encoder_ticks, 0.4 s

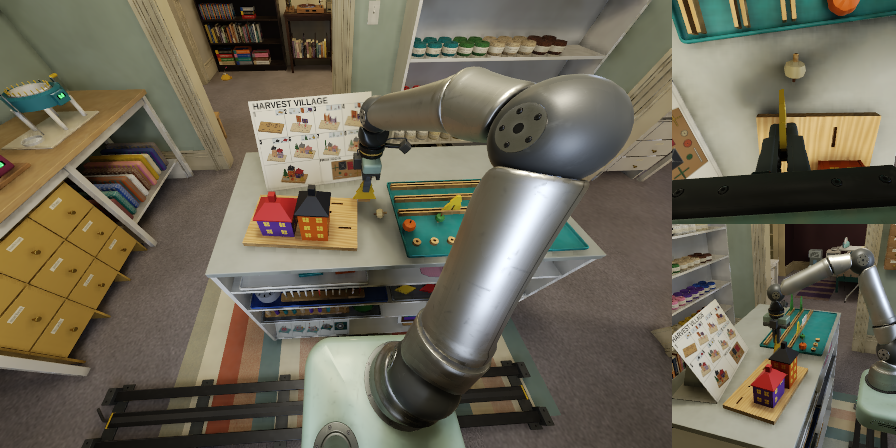R joints 30 24 45 101 -18 63 111, 527 39 118, 0 0 -100, -100 1 0, 5. Torso joints 484. Base. Head -2 51. Camera 8 148 589, 62 -2 -78, -3 -100 0
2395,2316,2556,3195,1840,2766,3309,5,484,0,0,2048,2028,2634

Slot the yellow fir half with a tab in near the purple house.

2241,2366,2554,3127,1808,2798,3468,0,484,0,0,2048,2027,2634
